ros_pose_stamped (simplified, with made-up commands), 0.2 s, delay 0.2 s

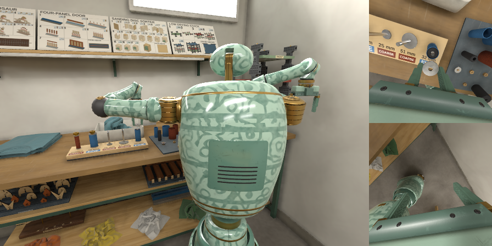R 319 -419 267, 0 0 -100, 0 -100 0, 110. L 409 495 159, 0 1 -100, 47 -88 -1, 38. Base. Camera -638 124 445, 96 7 -26, 7 -100 -1
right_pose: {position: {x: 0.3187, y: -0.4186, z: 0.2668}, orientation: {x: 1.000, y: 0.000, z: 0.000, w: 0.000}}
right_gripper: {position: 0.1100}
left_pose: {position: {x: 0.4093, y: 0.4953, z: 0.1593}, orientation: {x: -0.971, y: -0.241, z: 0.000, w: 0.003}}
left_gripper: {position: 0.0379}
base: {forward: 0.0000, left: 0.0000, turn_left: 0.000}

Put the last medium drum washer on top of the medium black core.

right_pose: {position: {x: 0.3189, y: -0.4189, z: 0.2667}, orientation: {x: 1.000, y: 0.000, z: 0.000, w: 0.000}}
left_pose: {position: {x: 0.4218, y: 0.5017, z: 0.1559}, orientation: {x: -0.971, y: -0.241, z: 0.000, w: 0.003}}
left_gripper: {position: 0.0239}
base: {forward: -0.0001, left: 0.0000, turn_left: 0.000}
